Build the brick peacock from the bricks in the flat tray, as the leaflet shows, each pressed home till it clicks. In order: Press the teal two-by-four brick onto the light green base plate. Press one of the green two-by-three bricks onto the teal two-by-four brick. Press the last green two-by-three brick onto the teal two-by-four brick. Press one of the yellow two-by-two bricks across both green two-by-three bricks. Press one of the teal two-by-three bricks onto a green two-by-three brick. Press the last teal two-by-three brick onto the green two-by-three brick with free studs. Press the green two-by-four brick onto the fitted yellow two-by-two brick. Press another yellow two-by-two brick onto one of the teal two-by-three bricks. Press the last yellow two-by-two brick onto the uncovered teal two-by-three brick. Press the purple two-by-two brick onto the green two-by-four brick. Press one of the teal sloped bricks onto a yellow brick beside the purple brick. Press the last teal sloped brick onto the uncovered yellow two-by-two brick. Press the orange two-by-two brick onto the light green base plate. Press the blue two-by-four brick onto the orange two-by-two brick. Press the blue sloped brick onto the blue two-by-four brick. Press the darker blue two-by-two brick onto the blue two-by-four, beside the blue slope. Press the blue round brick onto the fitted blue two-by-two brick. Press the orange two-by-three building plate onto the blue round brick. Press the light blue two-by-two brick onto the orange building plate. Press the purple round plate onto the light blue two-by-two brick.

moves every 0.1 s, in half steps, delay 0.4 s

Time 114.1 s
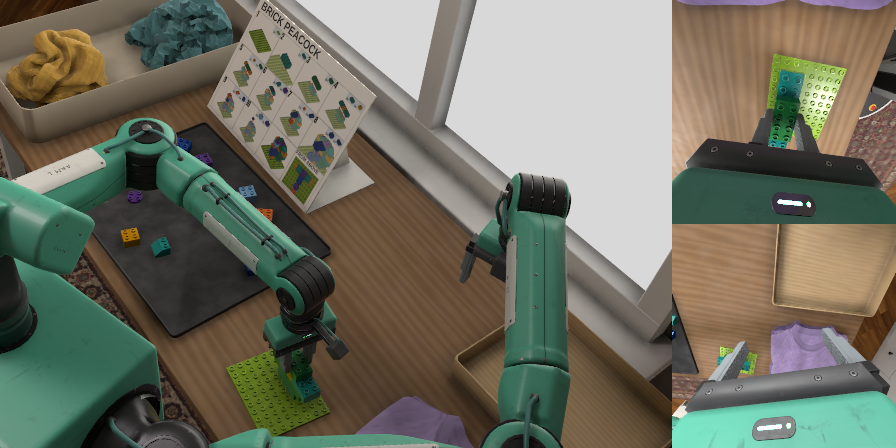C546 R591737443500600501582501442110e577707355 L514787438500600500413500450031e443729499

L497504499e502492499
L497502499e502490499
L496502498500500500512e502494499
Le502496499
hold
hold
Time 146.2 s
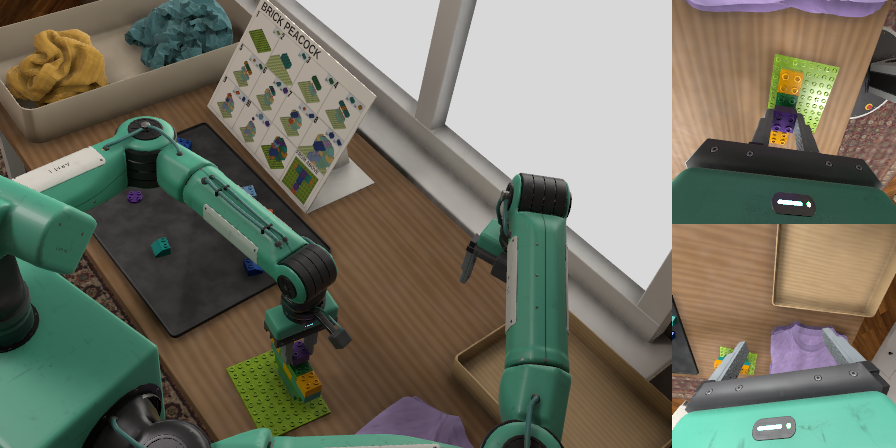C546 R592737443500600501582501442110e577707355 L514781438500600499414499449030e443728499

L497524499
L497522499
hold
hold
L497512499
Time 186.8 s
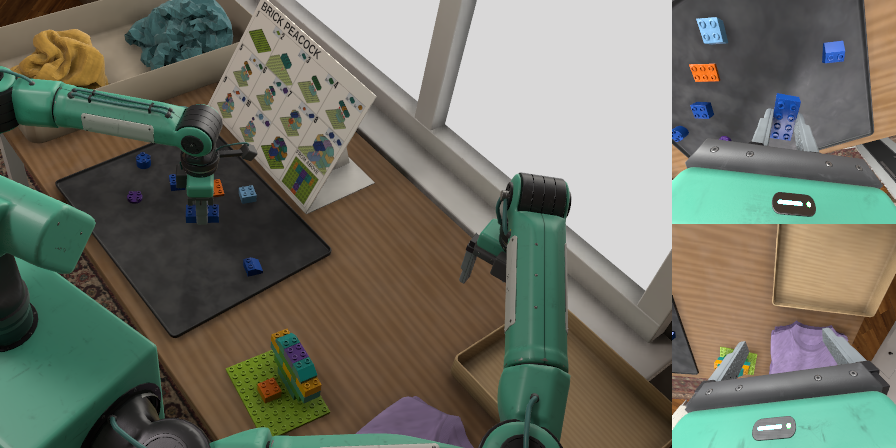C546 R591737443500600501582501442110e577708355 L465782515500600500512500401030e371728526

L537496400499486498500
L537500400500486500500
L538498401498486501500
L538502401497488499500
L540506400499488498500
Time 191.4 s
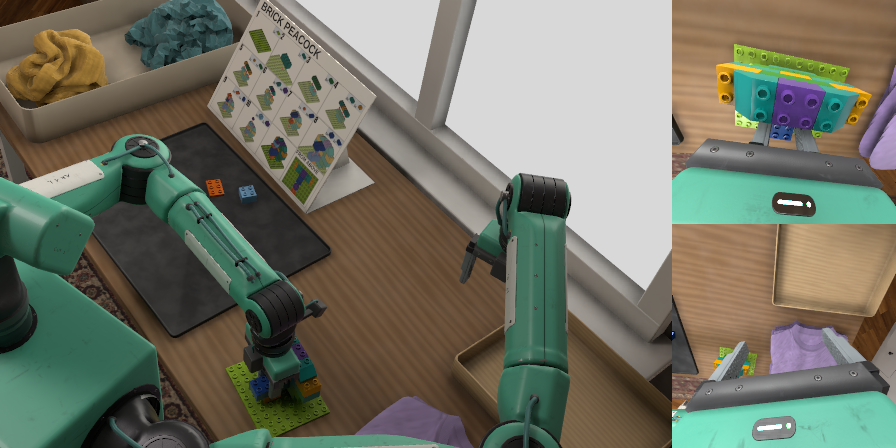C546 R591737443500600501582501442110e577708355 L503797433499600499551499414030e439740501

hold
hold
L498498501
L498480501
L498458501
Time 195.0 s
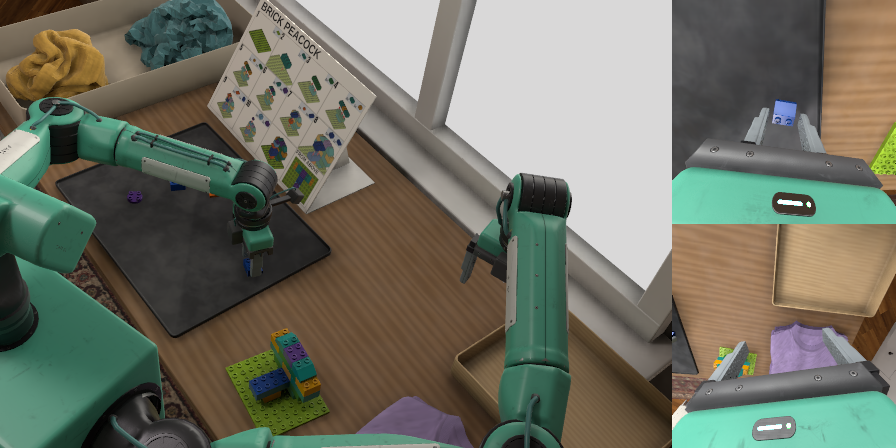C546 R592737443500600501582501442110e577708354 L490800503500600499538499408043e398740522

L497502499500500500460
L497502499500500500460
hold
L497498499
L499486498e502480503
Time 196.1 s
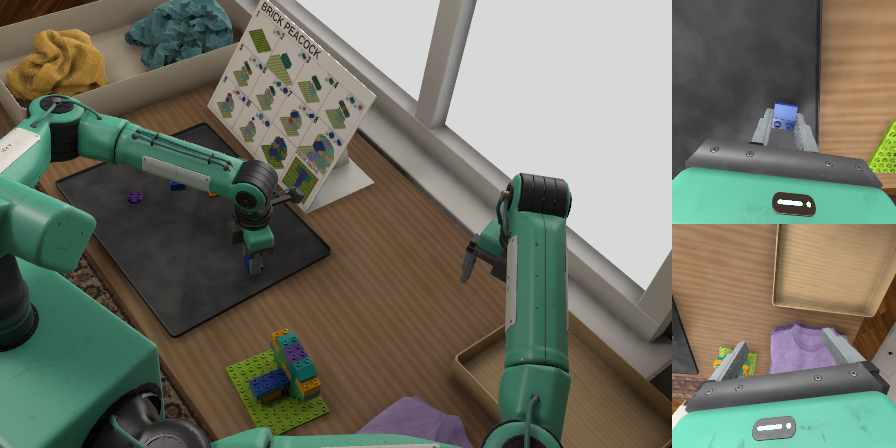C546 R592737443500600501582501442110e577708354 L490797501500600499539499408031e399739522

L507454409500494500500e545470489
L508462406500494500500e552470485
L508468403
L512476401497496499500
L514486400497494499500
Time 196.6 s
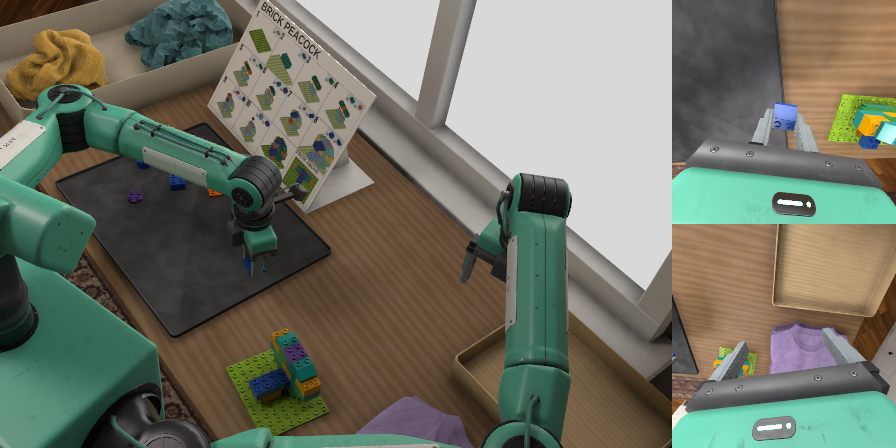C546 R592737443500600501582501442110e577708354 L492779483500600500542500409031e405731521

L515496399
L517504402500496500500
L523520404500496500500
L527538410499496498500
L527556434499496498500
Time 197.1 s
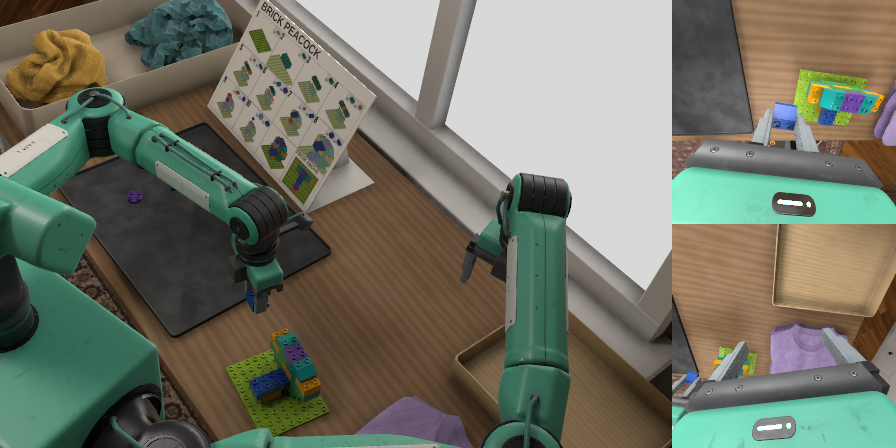C546 R592737443500600501582501442110e577708355 L495773457500600500547500411031e420727515

L527566460500496500500e538522467
L522556482
L512538497
L504520502
L501508502
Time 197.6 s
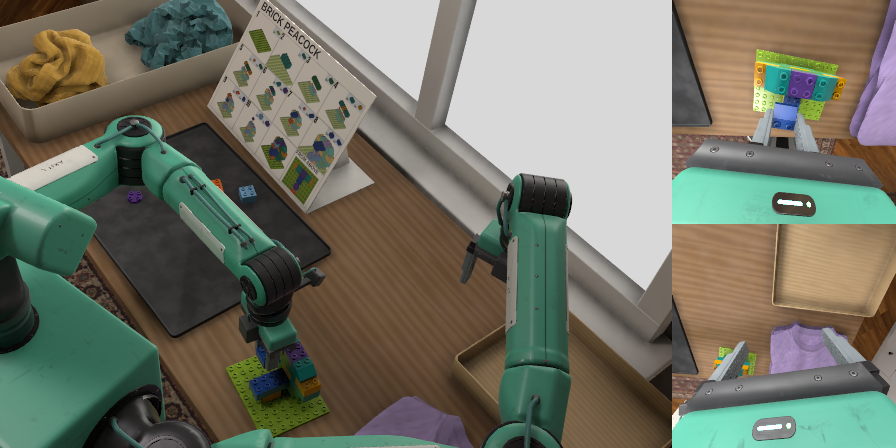C546 R592737443500600501582501442110e577708355 L502782435500600500550500413031e437732504

hold
hold
hold
hold
hold
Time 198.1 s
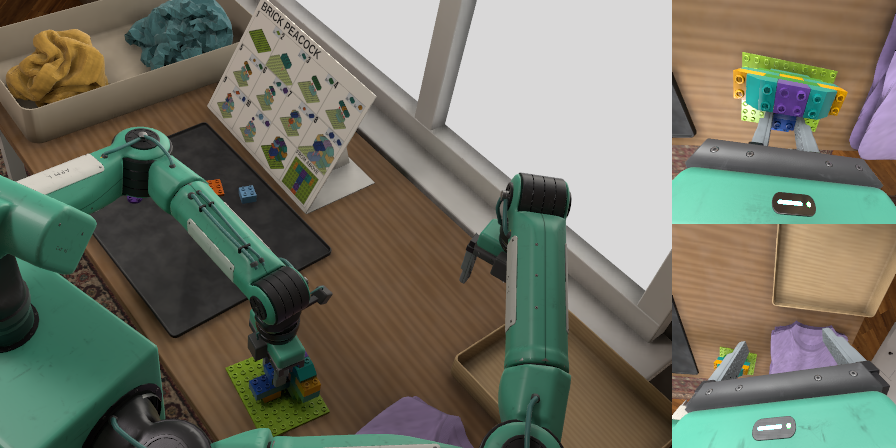C546 R591737443500600501582501442110e577708355 L505789434500600500550500414031e440735501

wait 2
L499506503
L502510503
L502510503
L501508502
L498508501
L497510499
L497512499
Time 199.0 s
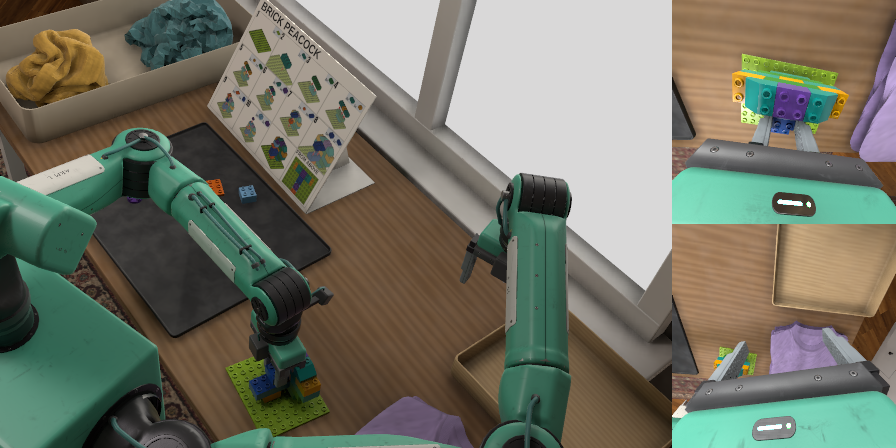C546 R592737443500600501582501442110e577708355 L506790434500600500550500414031e440736501

L497514499
L497520499
L497524499
L497522499
hold
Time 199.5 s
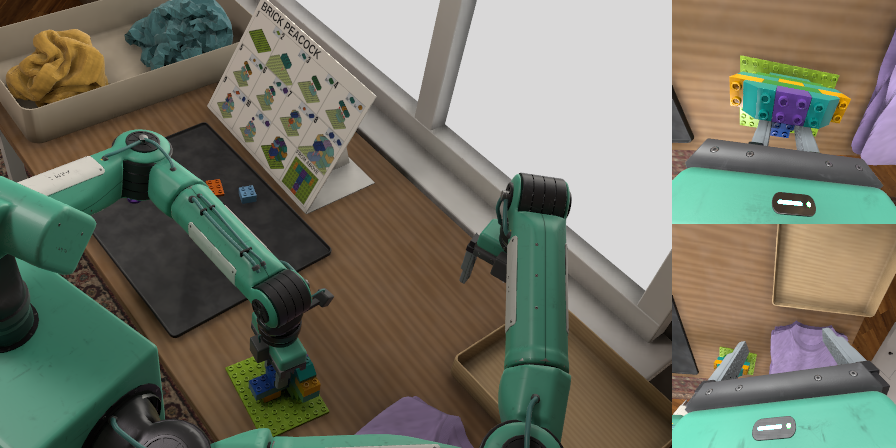C546 R591737443500600501582501442110e577708355 L506791434500600500550500413031e440737501

hold
L497512499
L497504499
L497502499
L497502499500500500512
hold
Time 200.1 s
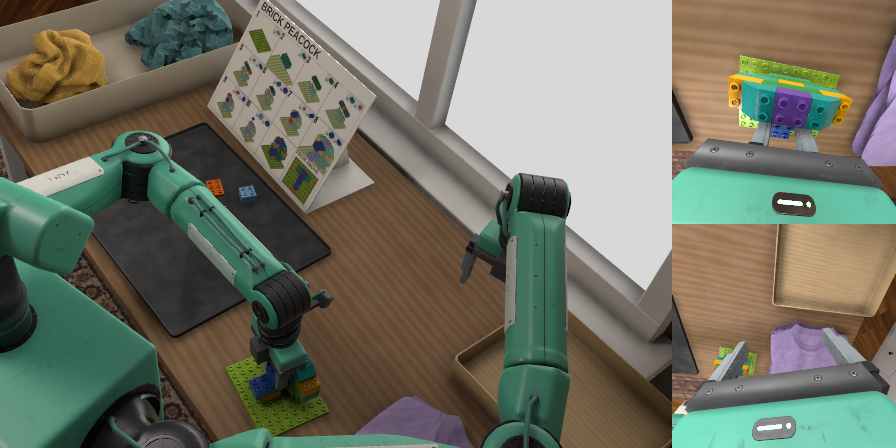C546 R591737443500600501582501442110e577708355 L506792434500600500550500413031e440737501

hold
hold
L497498499
L497482499
L497460499
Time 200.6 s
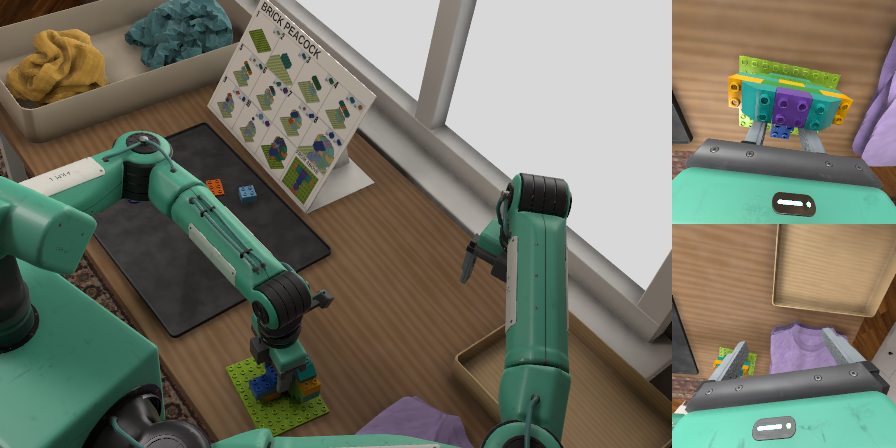C546 R592737443500600501582501442110e577708355 L506792434500600500550500413043e440738501

L497434502499502498500
L494412509499504498500
L487402520500504500500
L482402535501504502500e479434523
L471412553500506500500
L464426567500506500500
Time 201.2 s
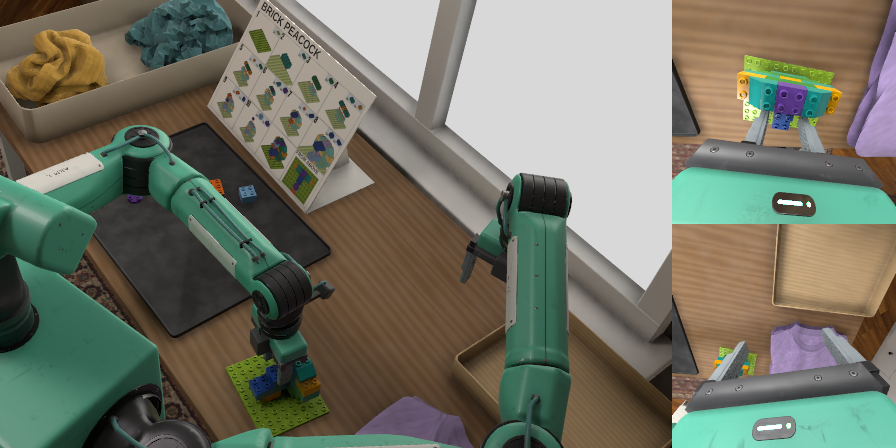C546 R592737443500600501582501442110e577708355 L506784435500600500550500413043e440733501

L456442581500504500500
L453456588501504502500e423446543
L451470592501504502500e416444540
L450478594502504499500
L449488597500504500500
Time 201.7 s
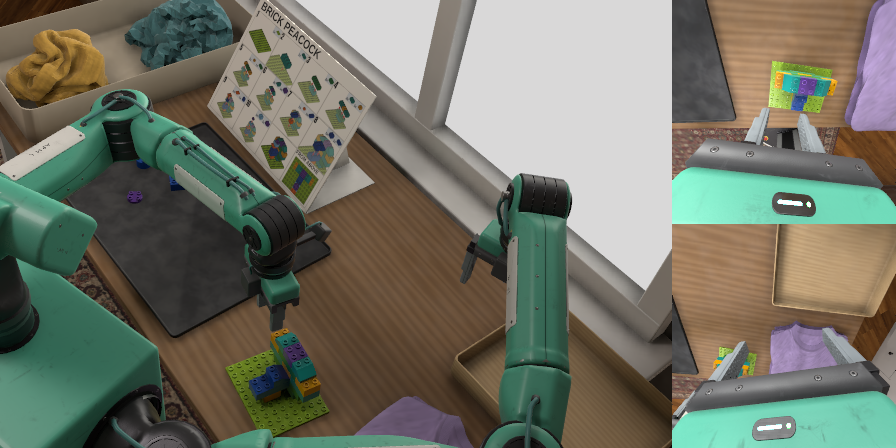C546 R592737443500600501582501442110e577708355 L500759446500600499545499411043e432720508

L449492600501506502500
L449498600501506502500
L449502597500504500500
L449508597500504500500
L448512598501504502500
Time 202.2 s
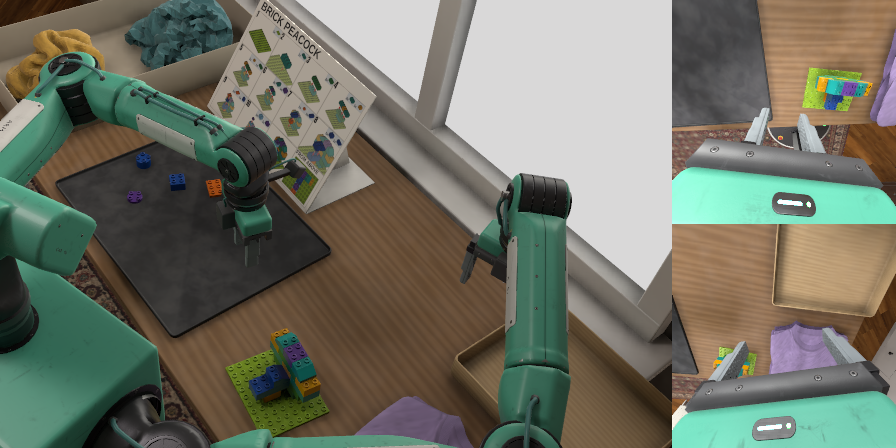C546 R592737443500600501582501442110e577708355 L488751471501600499542499409043e409713519

L448516598501504502500e428506509
L449518597502504499500e435502505
L449520597502506499500
L450524594500506500500
L450528594501504502500
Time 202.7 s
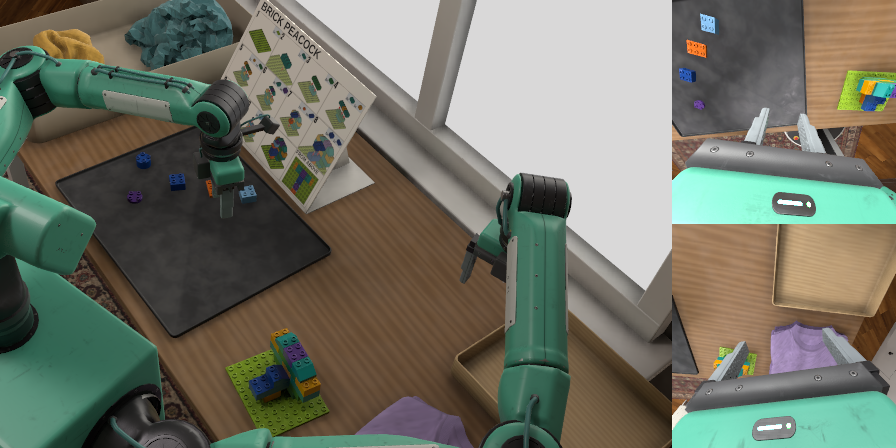C546 R591737443500600501582501442110e577708355 L475752498500600499537499407043e387717525

L452534593501504502500
L451538592500504500500
L451544589502504499500e466510498
L455550587502506499500e472512496
L458558580e479518496
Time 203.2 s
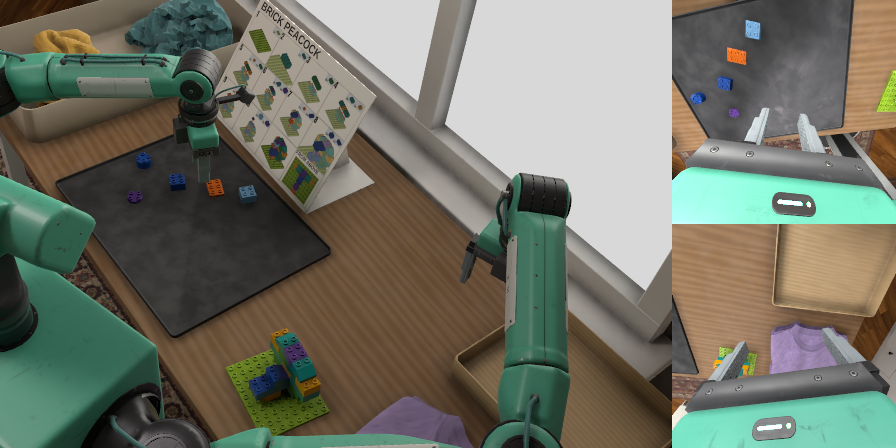C546 R591737443500600501582501442110e577708354 L463757524500600499533499406043e370720526

L463572570501504502500e483522496
L467582560501506502500
L477592542
L486590523502504499500
L495570508
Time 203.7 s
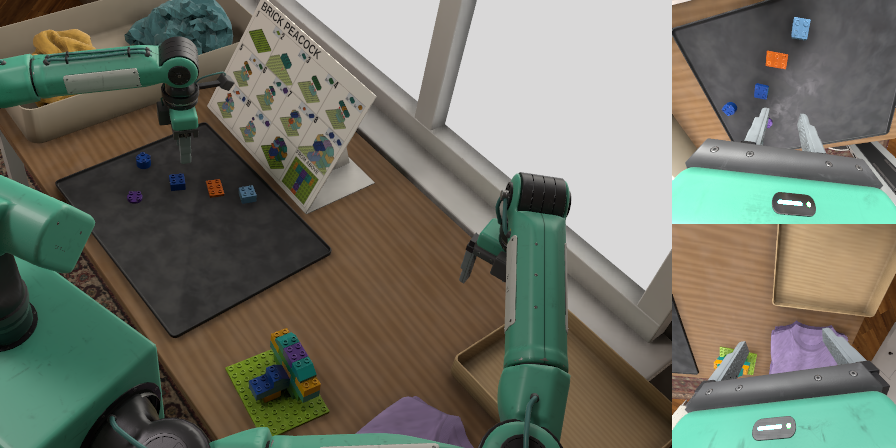C546 R591737443500600501582501442110e577708354 L451770548501600499529499404043e360725525

L498546501
L502524499
L499510498
hold
hold
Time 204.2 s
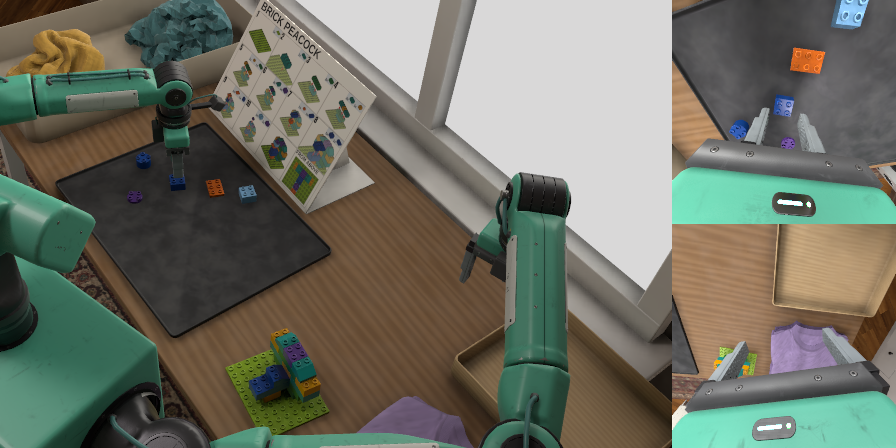C546 R591737443500600501582501442110e577708354 L446792559500600499525499403043e359734524

hold
hold
hold
L501500497
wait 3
L500516500
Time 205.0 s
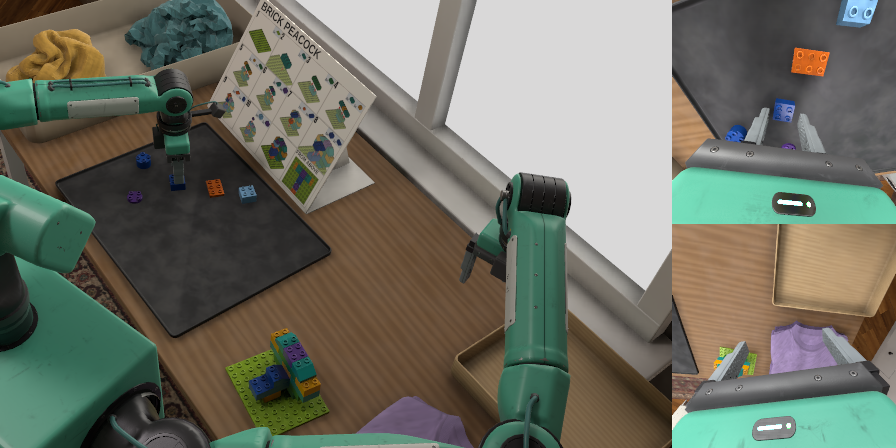C546 R591737443500600501582501442110e577708354 L446795559500600500525500403043e359735524

L502530499500498500500
L502536499
L499532498
L496520498
L497508499
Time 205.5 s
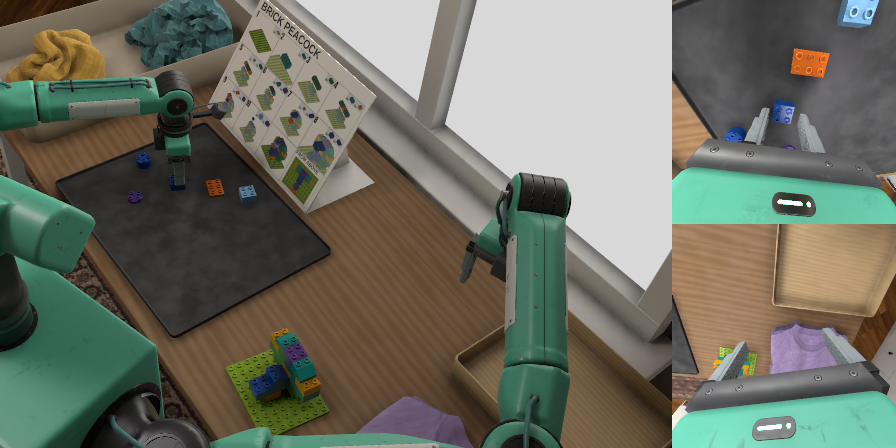C546 R591737443500600501582501442110e577708354 L447797558500600500525500403043e359736524

hold
hold
L499502498500500500460
L499502498500500500460
L499502498500500500460
hold
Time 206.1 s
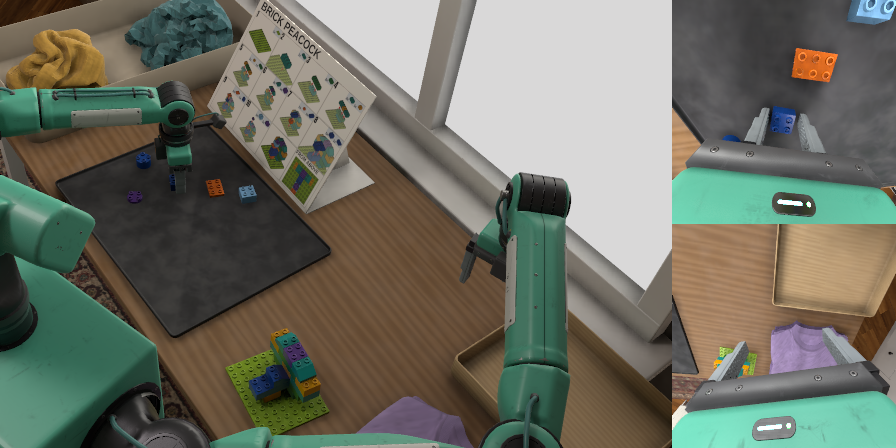C546 R591737443500600501582501442110e577708354 L447802558500600500526500404043e360739523

L499498498
L504486491
L508474479
L518466453500498500500
L529464428500494500500
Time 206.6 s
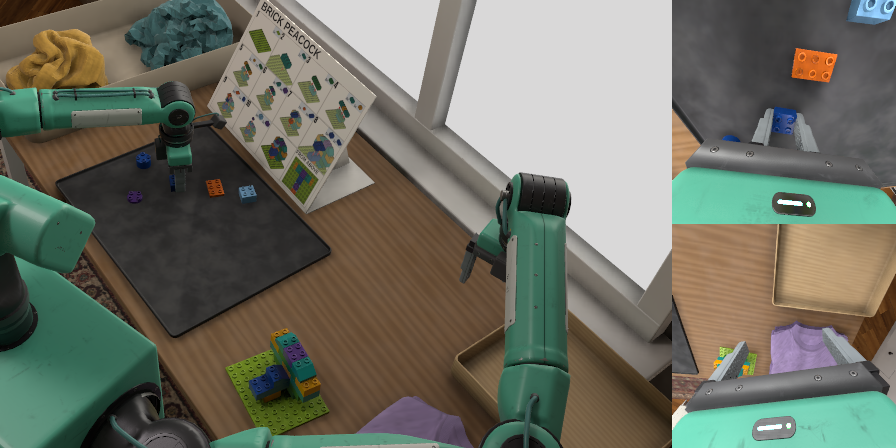C546 R591737443500600501582501442110e577708354 L447802558500600500526500404030e360739523

L536466414500494500500
L539470408500494500500
L540476405499494498500
L541480402499494498500e534492505
L540482405500494500500e541492505
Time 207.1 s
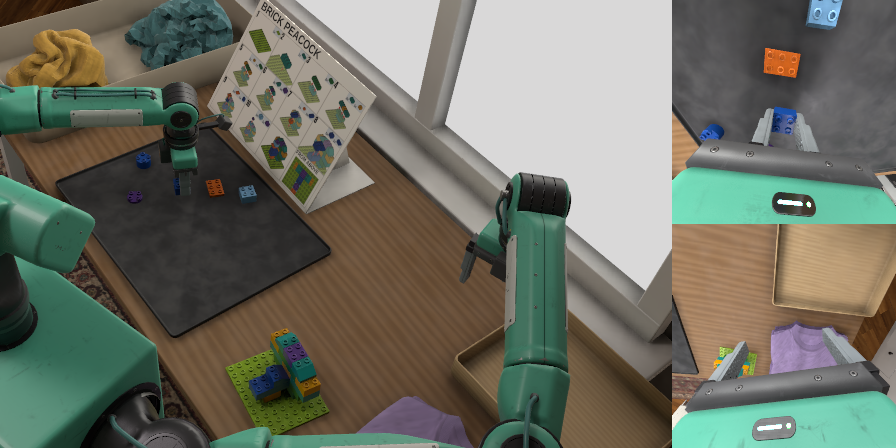C546 R591737443500600501582501442110e577708354 L452794547500600500529500404030e360737524

L541482402500494500500e545494505
L541486402e551496503
L539486403497496499500
L540488405497494499500
L540488405500494500500
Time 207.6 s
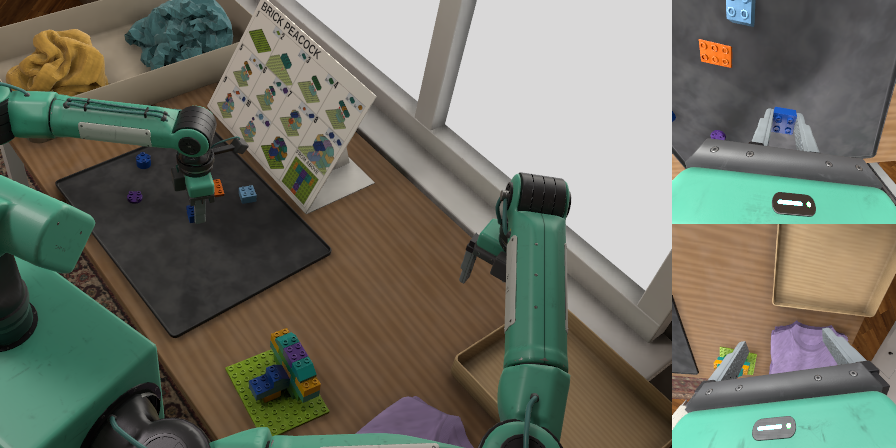C546 R591737443500600501582501442110e577708354 L462788521500600500534500406030e367736525

L541490402500494500500
L541490402499494498500
L541492402499494498500e581492487
L541494402500494500500
L541494402500494500500
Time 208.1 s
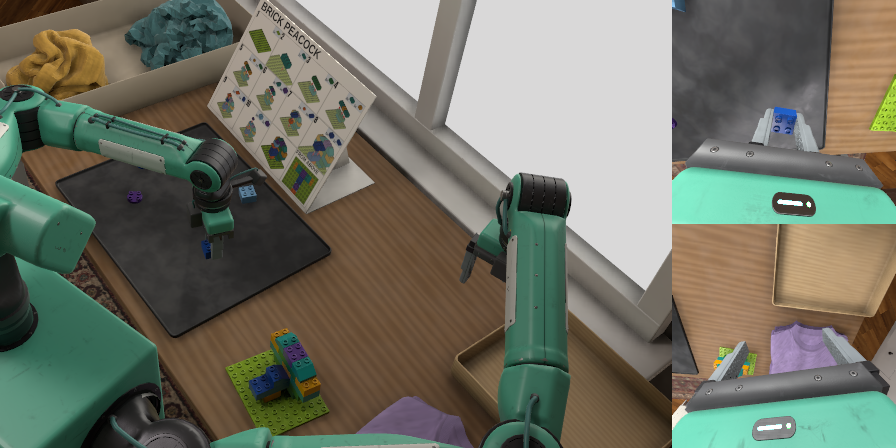C546 R591737443500600501582501442110e577708355 L473784495500600500539500408030e383737525

L541494402499494498500
L539496403499494498500
L539498403499494498500
L541500402499494498500
L539502403500494500500
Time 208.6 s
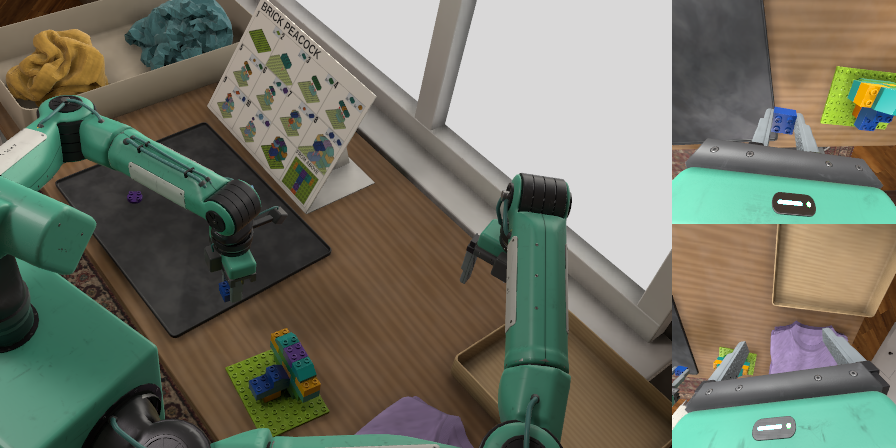C546 R592737443500600501582501442110e577708355 L485782469500600500544500410030e405737520

L537506407500494500500
L534512418499496498500e566498455
L524516440
L512516467
L502512485
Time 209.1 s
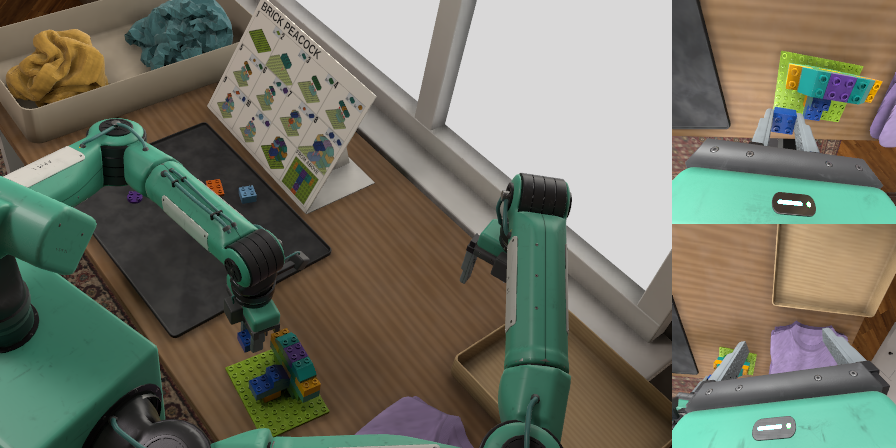C546 R592737443500600501582501442110e577708355 L495781443500600500549500413030e428739509

L499506494
hold
hold
hold
hold
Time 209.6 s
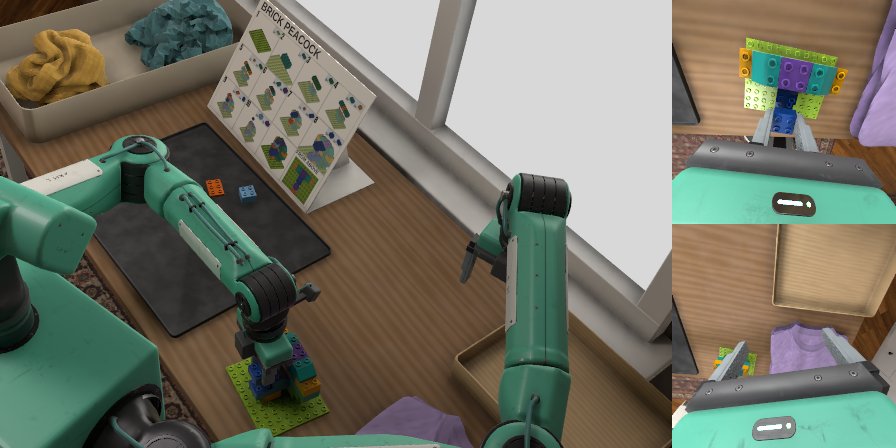C546 R591737443500600501582501442110e577708355 L500784431500600500550500413030e439740501

L498502501
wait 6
L496508500
L497514502501500502500
L498520501
L499524498
L500522500
L500516500
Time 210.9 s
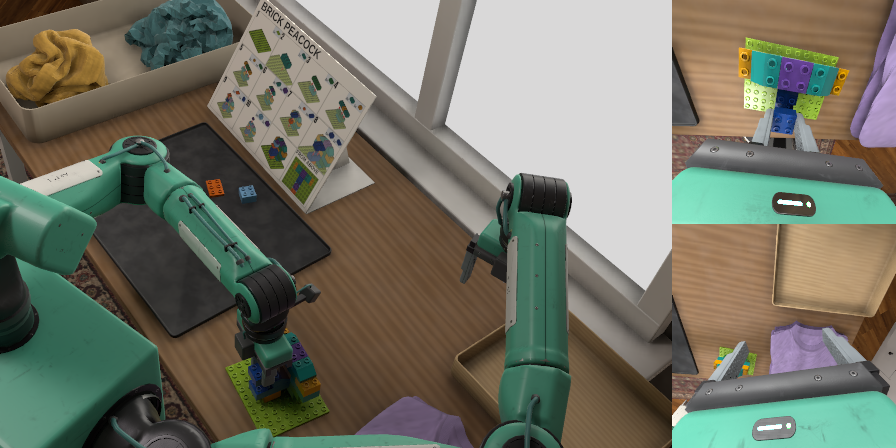C546 R592737443500600501582501442110e577708355 L500786431500600500550500413030e439740501

L498512501
L498512501
L498512501
L497514499
L497520499
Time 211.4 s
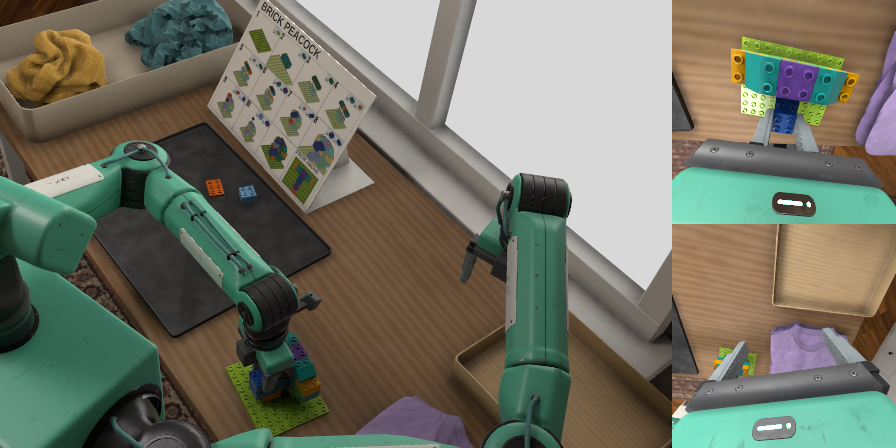C546 R592737443500600501582501442110e577708355 L501790431499600500550500413030e439743501

L497524499
L498522501
hold
hold
L498512501
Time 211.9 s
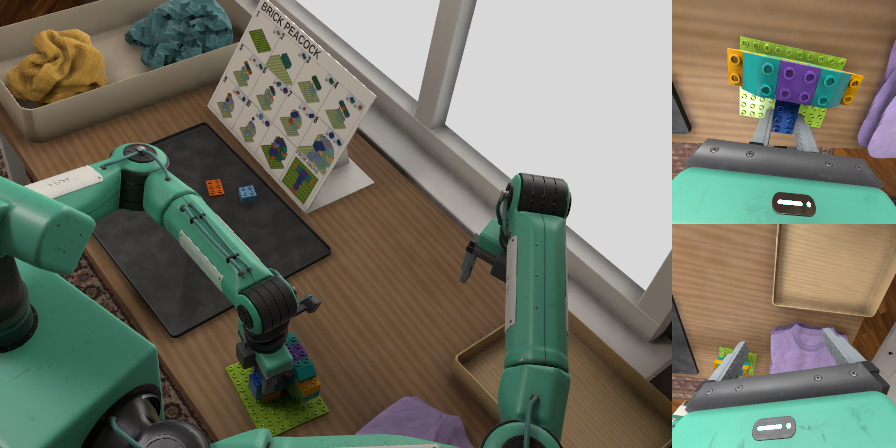C546 R591737443500600501582501442110e577708355 L501792431500600500550500413030e438744500

L498504501
hold
L497502499500500500513
hold
L497502499
hold
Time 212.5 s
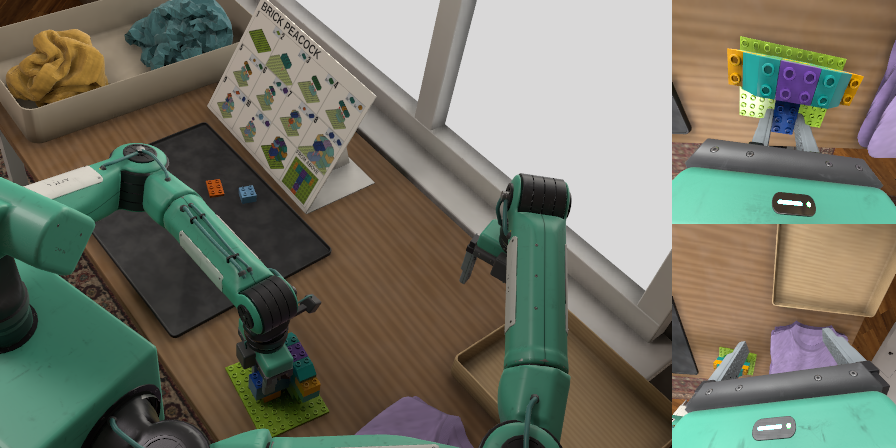C546 R592737443500600501582501442110e577708355 L501792432499600500550500413030e438744500

L497498499
L497482499
L498460501
L498432504500498500500
L492410510500494500500
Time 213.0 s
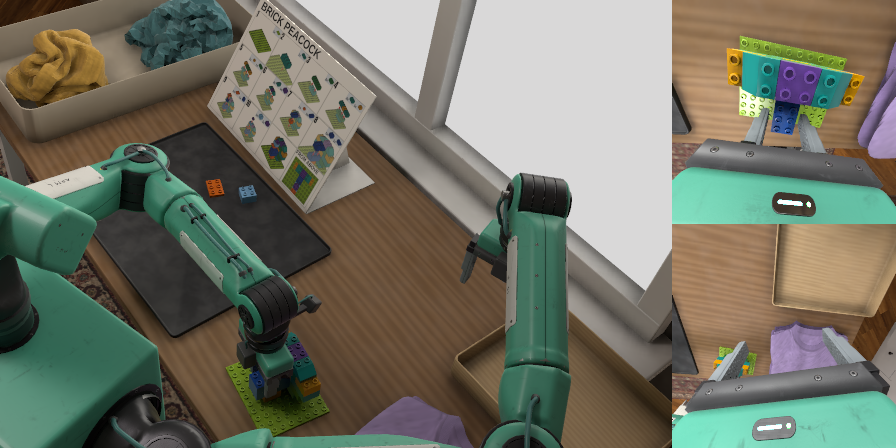C546 R592737443500600501582501442110e577708355 L501792432499600500550500413043e438744500

L484402524500492500500e487418525
L476406541500490500500e470402535
L466418559500490500500e452416541
L456434574500492500500e431422548
L452452586500492500500e417436549
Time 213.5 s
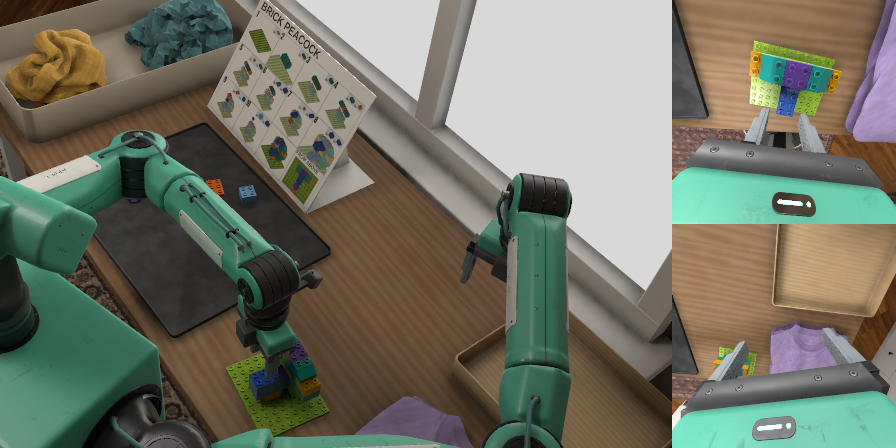C546 R592737443500600501582501442110e577708355 L500776433499600500552500415043e439737502

L448466591500490500500
L445480593500490500500
L444486596500490500500
L443494598501492502500
L445500597501492502500
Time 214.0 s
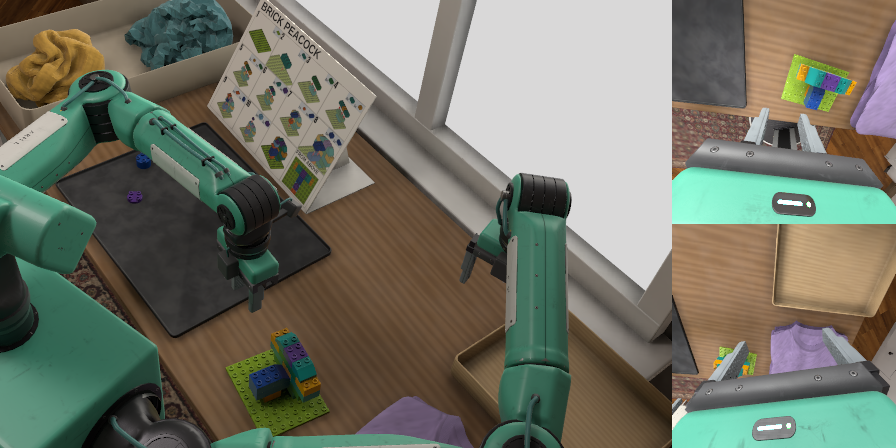C546 R591737443500600501582501442110e577708355 L490757452500600500559500420043e424716513

L445504597500490500500
L444506596500490500500
L442510597501490502500e415502510
L444512596503492501500e419500505
L444514596502492499500e421506502
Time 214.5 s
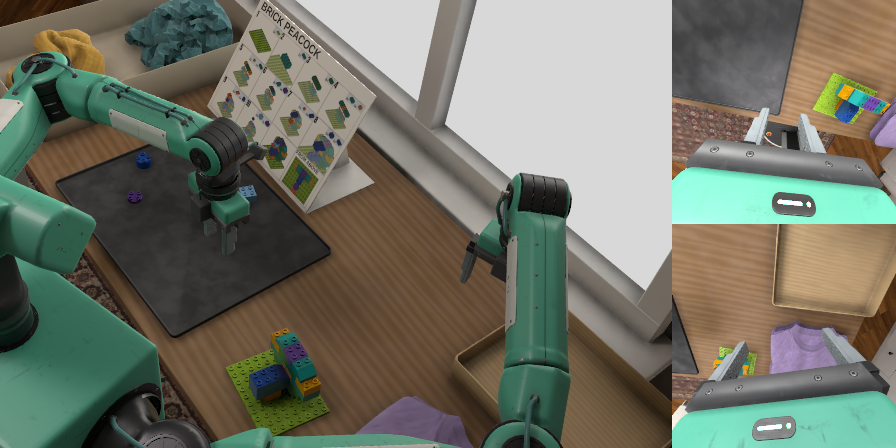C546 R592737443500600501582501442110e577708355 L476754478500600499566499425043e398717523

L444518596500490500500e426506499
L444520596500490500500
L445522593501492502500
L445522593501492502500
L446524592502490499500
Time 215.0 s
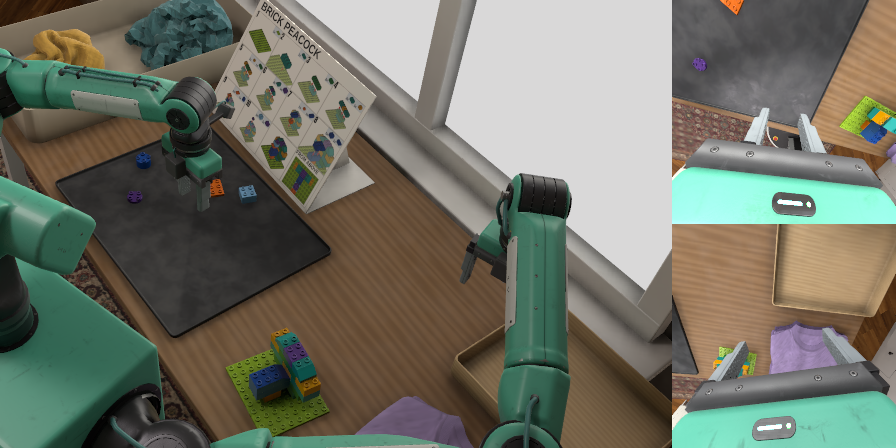C546 R592737443500600501582501442110e577708354 L462757505500600499572499431043e374720526

L446528592502490499500
L446530592500492500500
L446534592501492502500e470500493
L448536591503490501500
L448540591502490499500
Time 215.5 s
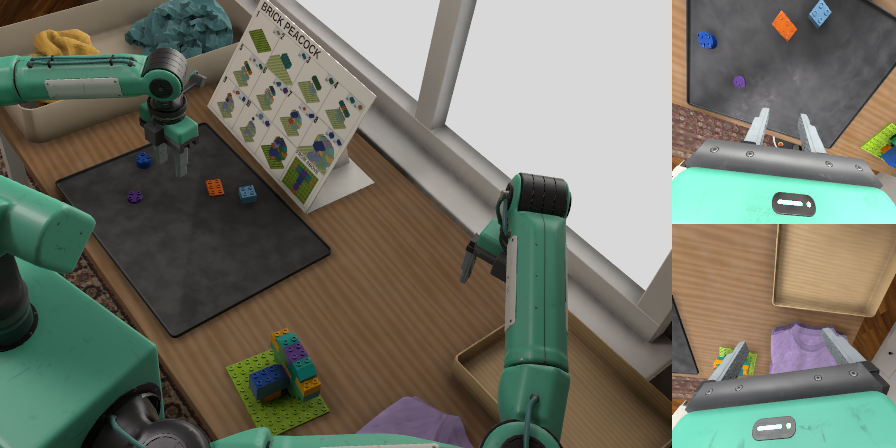C546 R591737443500600501582501442110e577708354 L448762531500600499578499437043e356723524

L449544588500492500500
L451552584500492500500
L454560578503490501500
L462574561503490501500
L475580544502492499500
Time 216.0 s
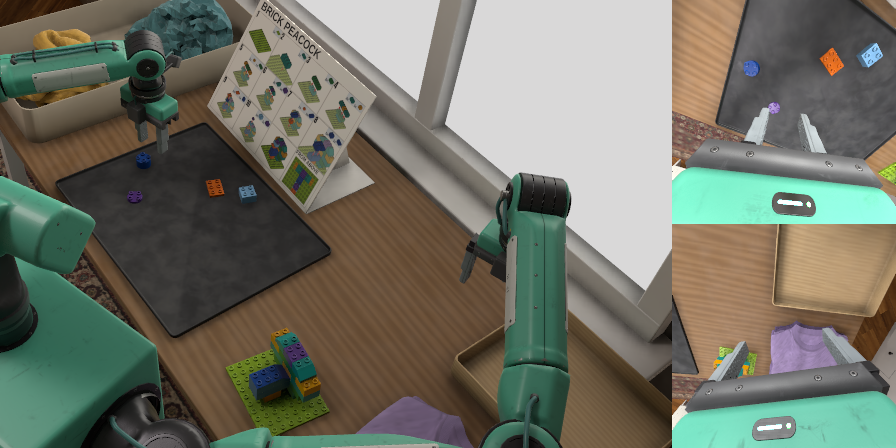C546 R591737443500600501582501442110e577708355 L434772556500600499583499444043e347726522

L488568522
L497546507
L500524500
hold
hold
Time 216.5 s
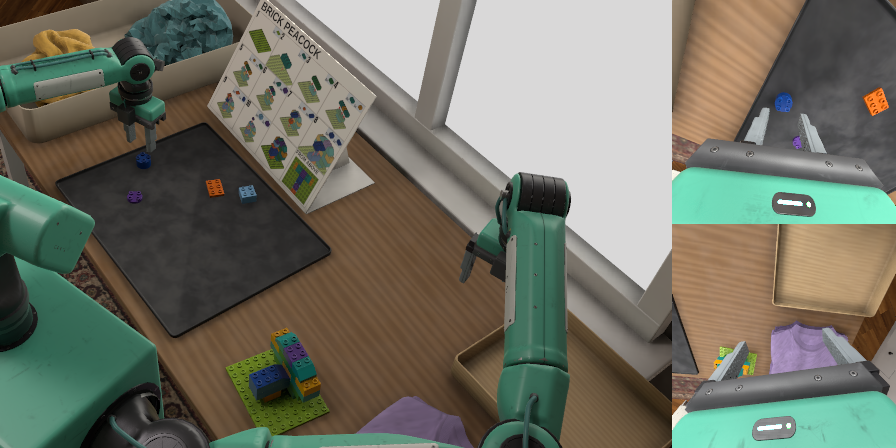C546 R591737443500600501582501442110e577708354 L424790573500600499587499451043e346732521

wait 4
L500500496
hold
hold
hold
L502516499500498500500
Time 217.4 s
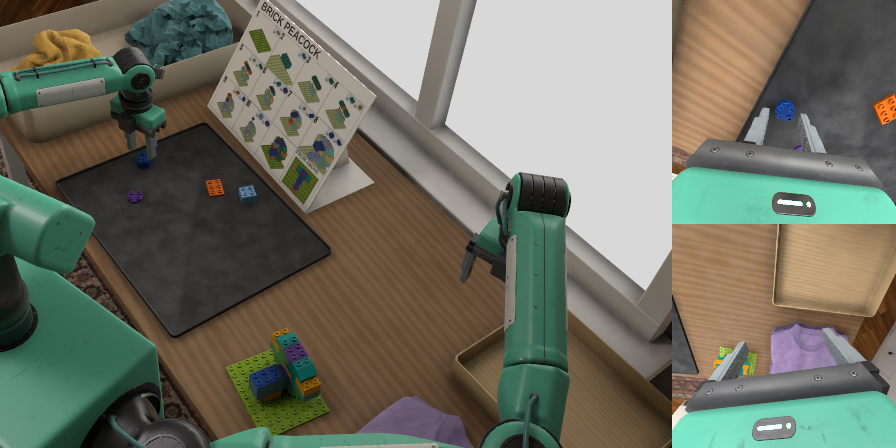C546 R591737443500600501582501442110e577708354 L424795574501600500587499451043e347735521

L505532497
L503536498500498500500
L499530498
L499520498
hold
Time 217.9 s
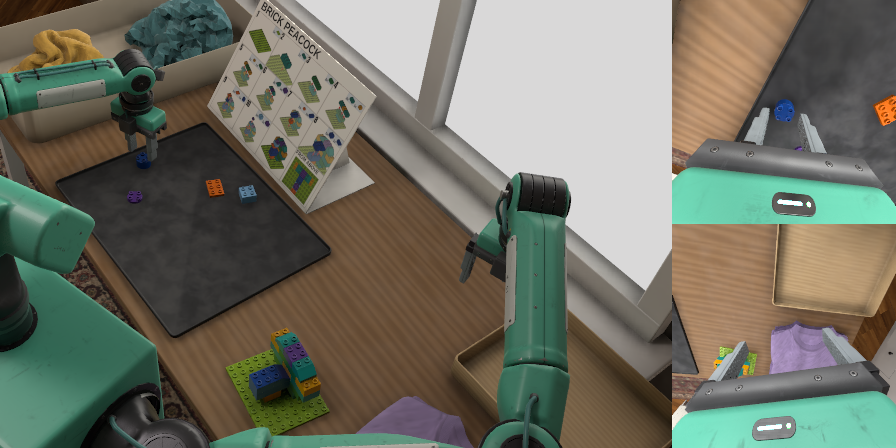C546 R591737443500600501582501442110e577708355 L425797573501600500587499452043e347735521

hold
L497500499500500500460
L497500499500500500460
L499502498500500500467
hold
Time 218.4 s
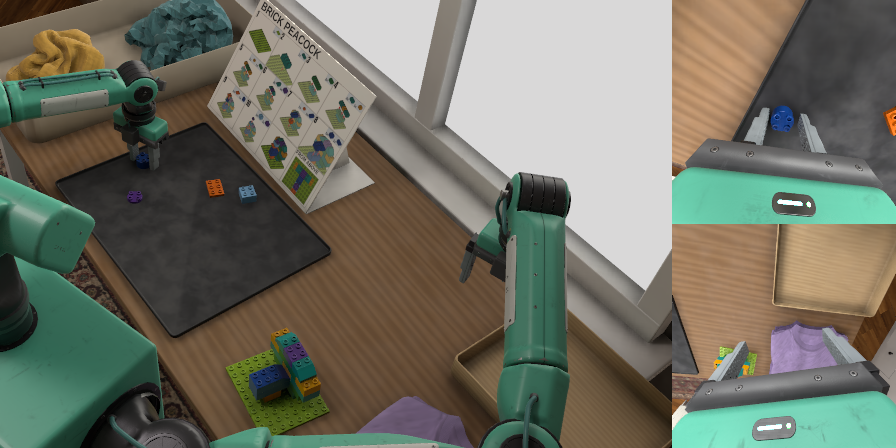C546 R591737443500600501582501442110e577708355 L425802573501600500588499452043e348738521

L501498497
L504486488
L512472474
L527466448500504500500
L540464424500508500500
L548468410500510500500
